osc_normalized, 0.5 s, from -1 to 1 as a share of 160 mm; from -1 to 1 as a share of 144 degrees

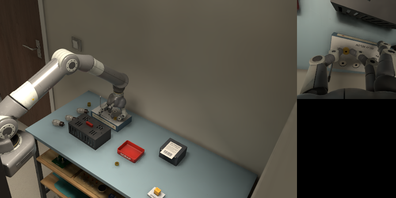R 687 -236 78, 0 7 -100, 5 100 7, 18, tips 0 -23 175, 30 98 176, 0 19 178, -30 95 176. Base. Camera -629 -861 1272, 77 25 -58, 37 -93 9

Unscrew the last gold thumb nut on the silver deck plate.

[-0.002, -0.002, 0.001, 0.000, 0.000, 0.034, 0.96, 0.000, 0.000, 0.000, 0.000, 0.000, 0.000, 0.000, 0.010, 0.010, 0.000, 0.000, 0.000, 0.000, 0.000, 0.000]
